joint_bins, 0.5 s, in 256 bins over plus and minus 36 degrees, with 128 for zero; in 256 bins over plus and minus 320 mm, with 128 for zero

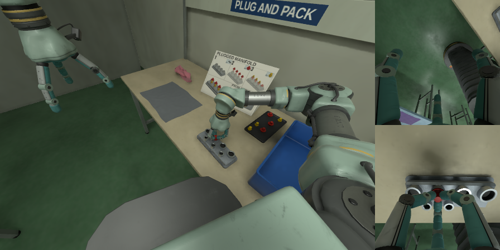R joints 81 59 -97 114 -128 93 44, 431 -302 61, 2 1 -100, -96 27 -2, 9, tips 0 -12 144, 11 7 144, -11 7 144. L joints 121 27 -99 81 -107 124 -80, 517 156 387, 0 0 -100, 0 -100 0, 142, tips 0 82 147, 71 -41 147, -71 -41 147. Torso joints 389. Base. Head -20 48. Camera 95 -26 602, 63 -23 -74, -34 -94 0

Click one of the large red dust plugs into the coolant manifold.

133 129 129 131 130 133 126 0 128 128 128 128 128 128 128 128 128 128 128 128 127 128 128 127 255 128 128 128 128 128 128 128 128 128 128 128 128 128 128 128
